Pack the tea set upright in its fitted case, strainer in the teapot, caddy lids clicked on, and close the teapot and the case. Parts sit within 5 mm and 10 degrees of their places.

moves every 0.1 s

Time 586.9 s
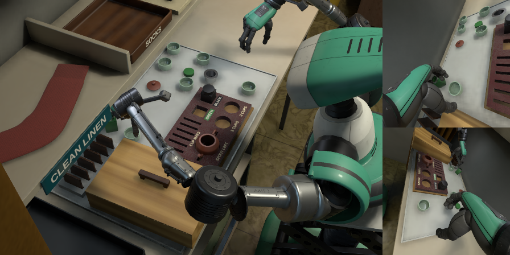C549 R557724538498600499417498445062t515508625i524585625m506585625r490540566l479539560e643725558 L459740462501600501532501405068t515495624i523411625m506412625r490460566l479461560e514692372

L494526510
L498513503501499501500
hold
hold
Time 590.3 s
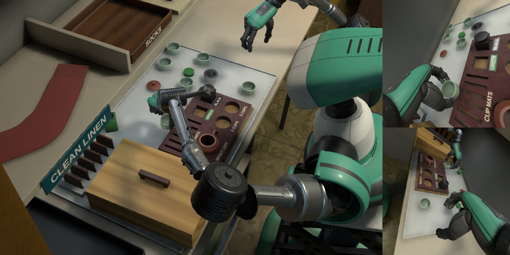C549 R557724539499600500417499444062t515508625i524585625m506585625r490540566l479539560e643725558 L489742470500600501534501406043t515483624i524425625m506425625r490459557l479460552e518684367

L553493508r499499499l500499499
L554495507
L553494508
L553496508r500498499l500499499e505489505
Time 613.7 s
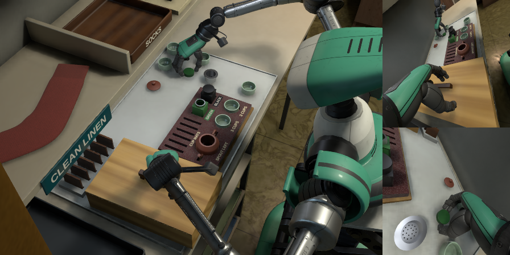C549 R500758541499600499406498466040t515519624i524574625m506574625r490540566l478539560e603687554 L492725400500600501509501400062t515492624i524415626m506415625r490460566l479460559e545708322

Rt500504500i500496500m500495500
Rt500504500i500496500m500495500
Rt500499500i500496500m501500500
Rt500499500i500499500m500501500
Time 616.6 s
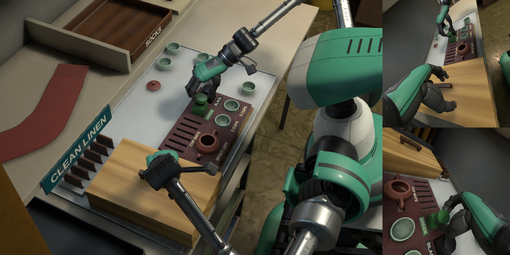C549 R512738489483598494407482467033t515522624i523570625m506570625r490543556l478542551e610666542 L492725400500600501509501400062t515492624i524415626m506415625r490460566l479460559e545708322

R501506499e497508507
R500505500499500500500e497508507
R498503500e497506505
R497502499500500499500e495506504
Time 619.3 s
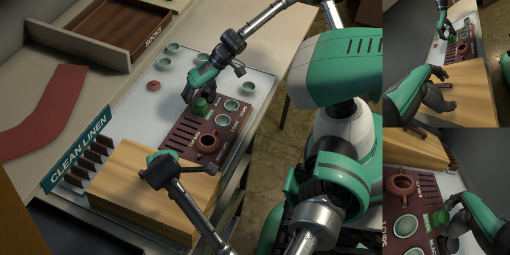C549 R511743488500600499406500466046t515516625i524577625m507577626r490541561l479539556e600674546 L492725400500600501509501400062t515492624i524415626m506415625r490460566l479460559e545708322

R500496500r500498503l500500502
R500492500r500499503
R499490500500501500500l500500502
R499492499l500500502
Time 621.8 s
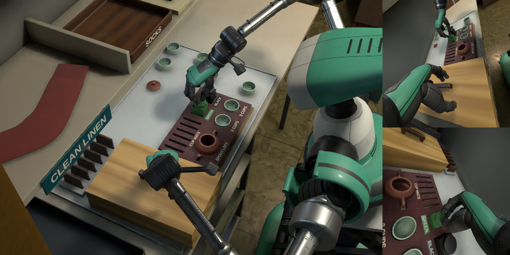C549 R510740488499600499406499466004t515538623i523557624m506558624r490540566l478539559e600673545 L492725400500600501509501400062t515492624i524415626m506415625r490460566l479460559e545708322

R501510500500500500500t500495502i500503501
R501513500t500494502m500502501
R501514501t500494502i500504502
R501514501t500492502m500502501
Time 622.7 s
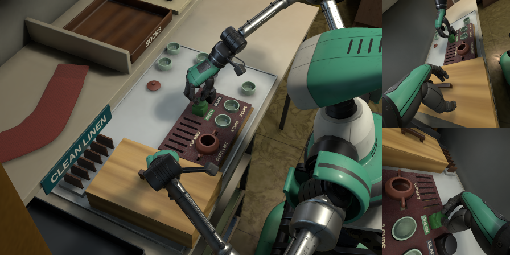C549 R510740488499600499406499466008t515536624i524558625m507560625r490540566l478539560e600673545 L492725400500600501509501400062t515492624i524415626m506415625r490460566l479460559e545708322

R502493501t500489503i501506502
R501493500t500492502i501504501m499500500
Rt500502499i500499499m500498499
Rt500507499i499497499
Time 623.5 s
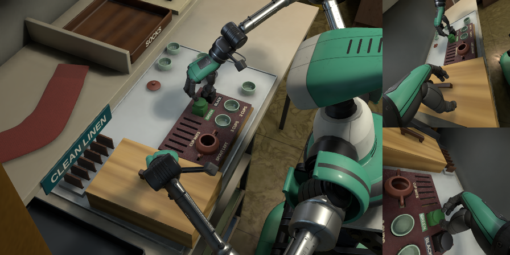C549 R510737491499600499406499465021t515529625i524565626m507565625r490540566l478539560e602674546 L492725400500600501509501400062t515492624i524415626m506415625r490460566l479460559e545708322

R503495542500495500500t500484500i500516500m500516500
R504499551500494500500t500482500i500517500m500517500
R504503555500494500500t500484500i500515500m500515500
R505505555500494500500
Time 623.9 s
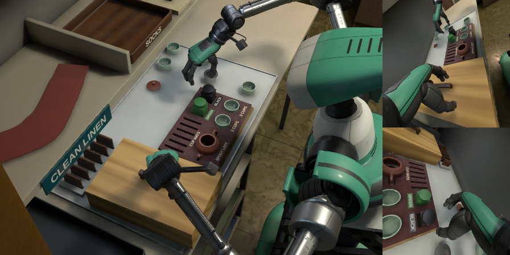C549 R511737512499600499409499458062t515508625i524585626m507585626r490540566l478539560e610683554 L492725400500600501509501400062t515492624i524415626m506415625r490460566l479460559e545708322

R505506555501494500500
R504505555501494500500
R504505555501494500500
R504506555500494500500
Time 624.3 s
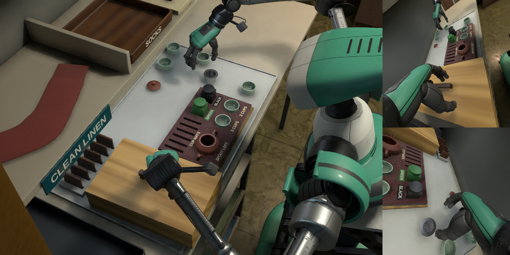C549 R512739535498600500413498451067t515505625i524588626m507588626r490540566l478539560e616692558 L492725400500600501509501400062t515492624i524415626m506415625r490460566l479460559e545708322

R504507554500494500500
R504509552501494500500
R503513541501495500500
R502518528
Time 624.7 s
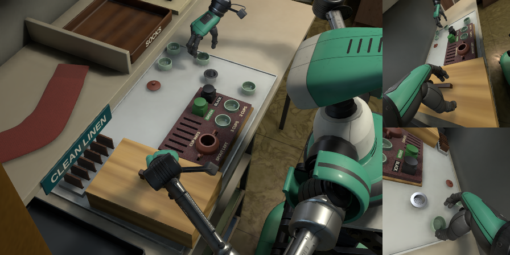C549 R513744555498600499417498445068t515505625i524588626m507588626r490540566l478539560e615696559 L492725400500600501509501400062t515492624i524415626m506415625r490460566l479460559e545708322

R501513513
R501505504
hold
hold
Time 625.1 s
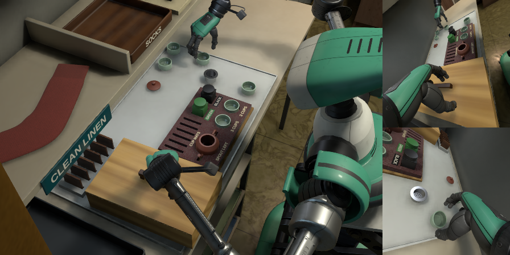C549 R513746557498600500417499445068t515505625i524588626m507588626r490540566l478539560e614697560 L492725400500600501509501400062t515492624i524415626m506415625r490460566l479460559e545708322

R500500500
R500500500500499500500
R499504501i500501500
R499510502499499500500t500506500i500498500m500496500r500500499l500500499
R499515503t500501500i500499500m500498500r499500500l501500500
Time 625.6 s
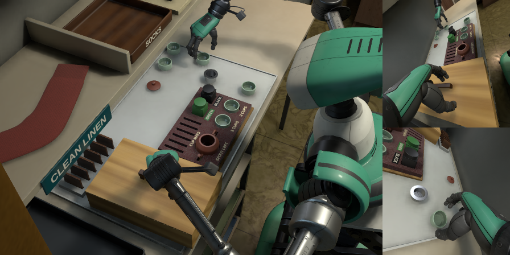C549 R513748557499600500417499444066t515506625i524588626m507587626r490540566l478539559e614698560 L492725400500600501509501400062t515492624i524415626m506415625r490460566l479460559e545708322

R499517502t500503500m500498500
R500513501t500512499i500494500m500493499r500500498l500500498
Rt500499500i500501500m500499500r501500500l500500501
R500501500500500501500t500506500i500496500m500497500r500500499l500500499
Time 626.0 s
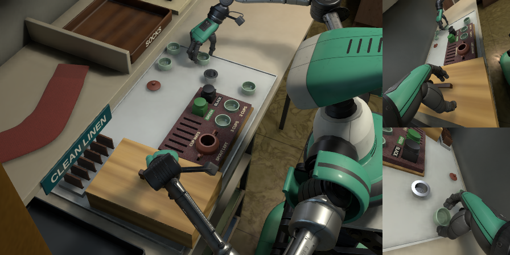C549 R512754558499600499418498443054t515514624i524584626m507581625r490540565l479539559e613699560 L492725400500600501509501400062t515492624i524415626m506415625r490460566l479460559e545708322

Rt500495500i500501500m500503500r500500501l500500501
Rr500500501
Rt500503500i500497500m500495500
Rt500505500m500495500
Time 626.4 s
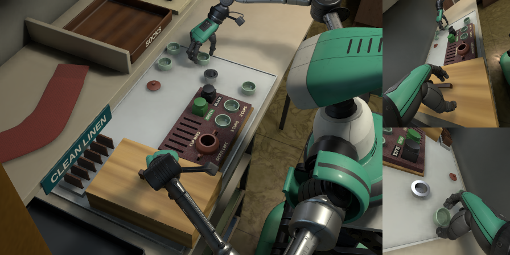C549 R512754558498600499418498443058t515511625i524584626m507584625r490540566l478539559e613699560 L492725400500600501509501400062t515492624i524415626m506415625r490460566l479460559e545708322

Rm500495500
Rt500504500i500495500m500495500
Rt500504500i500495500m500495500
Rt500499500i500494500m499500500
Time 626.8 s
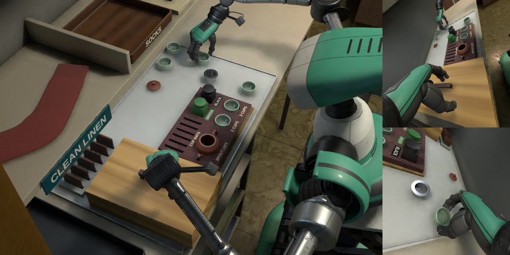C549 R512754558498600499418498443046t515516625i524578626m507576626r490540566l478539559e613699560 L492725400500600501509501400062t515492624i524415626m506415625r490460566l479460559e545708322

Ri500497500m500501500
Rt500506499i500498499m500497499r500500499
Rt501514498i499496499m500494499r500500497l501500498
Rt501517497i499494499m500492498
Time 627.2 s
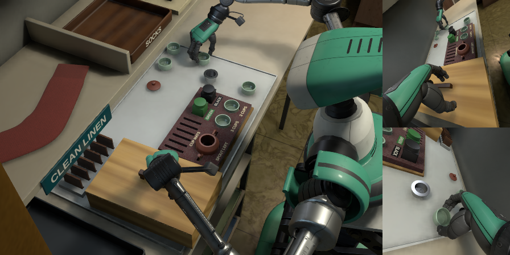C549 R512754558498600499418498443045t515516624i524577625m506576625r490540565l479539559e613699560 L492725400500600501509501400062t515492624i524415626m506415625r490460566l479460559e545708322

R501493498i499493499r500500497l501501497
R502481494500499500500i499492499m500492498r500500497
R505474485500498500500r500500497l501500498
R510474471500497500500r500500497l500500498
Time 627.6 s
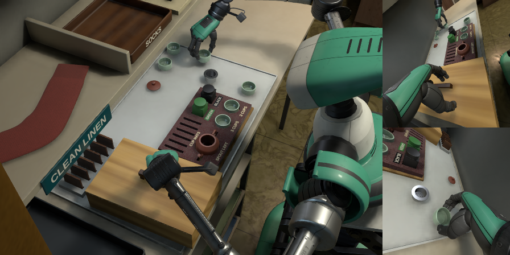C549 R513748555498600499418498442044t516517624i523577625m506576625r490540561l479540556e615698560 L492725400500600501509501400062t515492624i524415626m506415625r490460566l479460559e545708322

R514479459500496499500
R516483453500495499500r500501497l500500498
R516487452500494499500
R516489452500494500500i500492499l500501498
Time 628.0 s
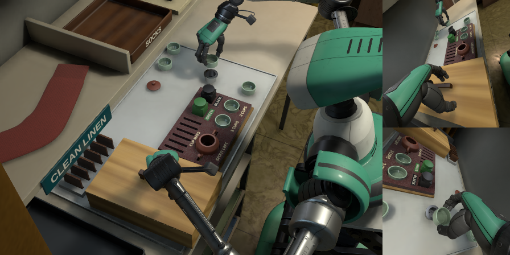C549 R520740537499600500422499437044t516517624i523577625m506575625r491541558l479540553e621696560 L492725400500600501509501400062t515492624i524415626m506415625r490460566l479460559e545708322

R516490451500494500500r499501498l500501498
R516490451499494500500e505500500
R516491451499495499500e503499500
R516492451499495499500r500502499l500501499
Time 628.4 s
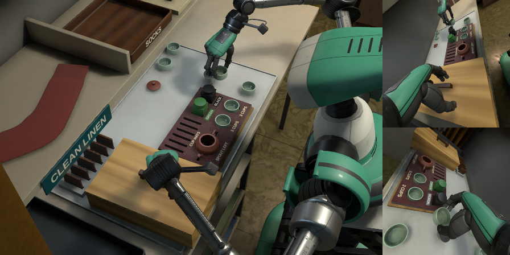C549 R527736517499600499428499431044t516517624i524576625m506575625r490541556l478541551e623696560 L492725400500600501509501400062t515492624i524415626m506415625r490460566l479460559e546708322

R516497451500494499500
R516502452500494500500
R514510459499495500500
R511515469499497500500
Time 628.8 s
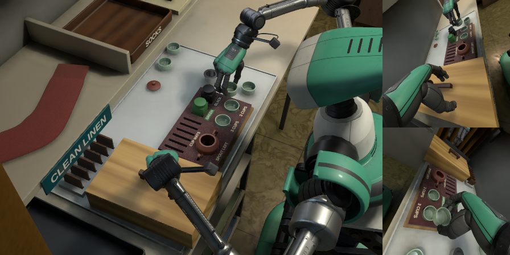C549 R534738498499600500433499425044t516517624i524576625m506575625r490543555l478542551e622693559 L492725400500600501509501400062t515492624i524415626m506415625r490460566l479460559e545708322

R506514482499498500500
R503508492
hold
hold
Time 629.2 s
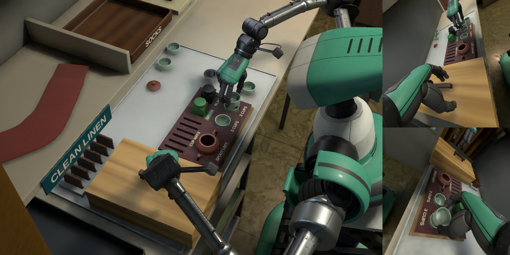C549 R536741493499600499435499424044t516517624i524576625m506575625r490543555l478542551e621693559 L492725400500600501509501400062t515492624i524415626m506415625r490460566l479460559e545708322

hold
R500502502
R499505503500500501500
R499507502499500502500
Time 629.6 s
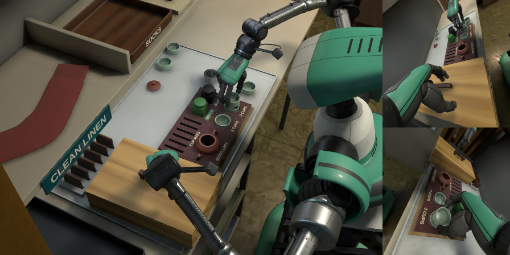C549 R536743494498600499435498424044t516517624i524576625m506575625r490543555l478542551e621693559 L492725400500600501509501400062t515492624i524415626m506415625r490460566l479460559e545708322

R500508500
R501507500
R501505500
R500503500
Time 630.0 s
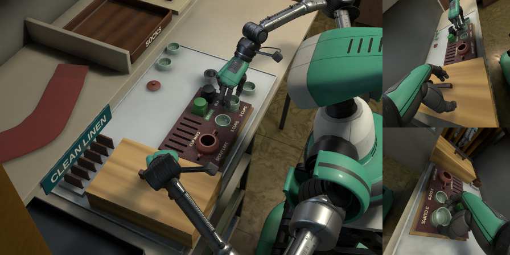C549 R536746494498600498435497424044t516517624i524576625m506575625r490543555l478542551e622695559 L492725400500600501509501400062t515492624i524415626m506415625r490460566l479460559e545708322

hold
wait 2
R500500500t500507499i499496499m500496499
R500501500t499500500i500499500m500499500
Rt500499500i500501500m500501500
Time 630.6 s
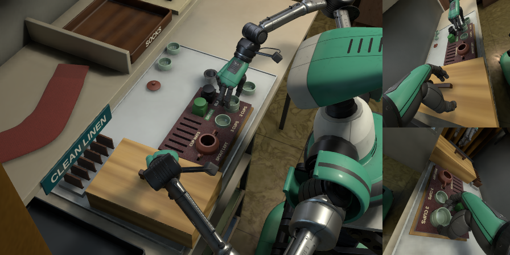C549 R536746494498600498435497424044t516517624i524576625m506576625r490543555l478542551e622695559 L492725400500600501509501400062t515492624i524415626m506415625r490460566l479460559e545708322

Rt500499500i500502500m500502500
R501499500t500499500i500503500m500503500
R501497500t500498500i500503500m500503500
R500487503t500492500i500508500m500508500r500498504l500499503
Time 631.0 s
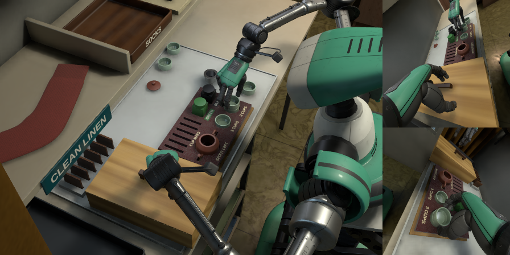C549 R536745494498600498435497424051t515514624i524580625m507579625r490543556l478542551e622695559 L492725400500600501509501400062t515492624i524415626m506415625r490460566l479460559e545708322

R499479508t500491500i500509500m500510500
R499481522501500500500r500498507l501498506
R502489536501500499500l500499503
R513497541m500501500r500500502l500500503
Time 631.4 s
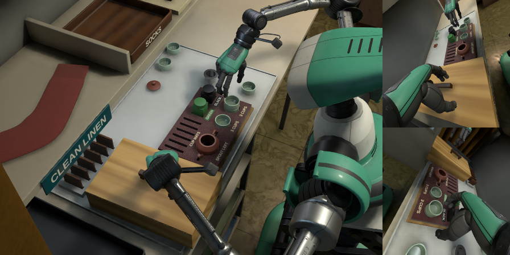C549 R536739505498600499434498425068t515506624i524588625m507589625r490540563l478540556e625696560 L492725400500600501509501400062t515492624i524415626m506415625r490460566l479460559e545708322

R526502537r500500502l500500502
R535505530r500500502
R537508524501499499500
R530515516r500500502l501500501
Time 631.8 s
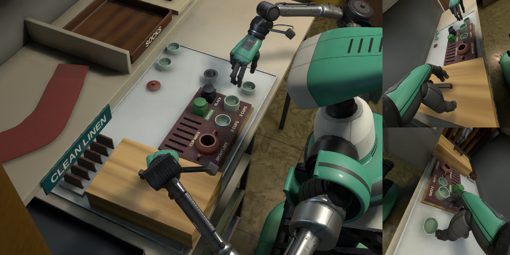C549 R549741517498600499435498424068t515505624i524588625m507589625r490541565l478540558e640711560 L492725400500600501509501400062t515492624i524415626m506415625r490460566l479460559e546708322

R520519510
R509514505
R503505501l500499501
hold
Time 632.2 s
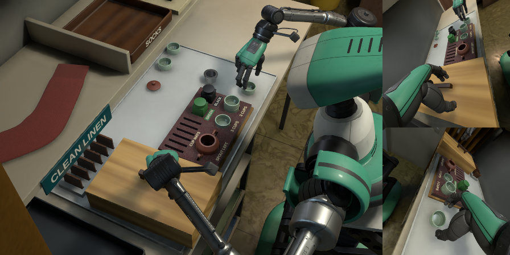C549 R552746519499600499435499424068t515505624i524588625m507589625r490540566l479539559e645719558 L492725400500600501509501400062t515492624i524415626m506415625r490460566l479460559e546708322

hold
R500507501499500500500t500503500i500497500m500497500
R499514501t500504500i499499500m500498500
R499517501499501499500t500509500i499496500m500496500r500500498l500501498
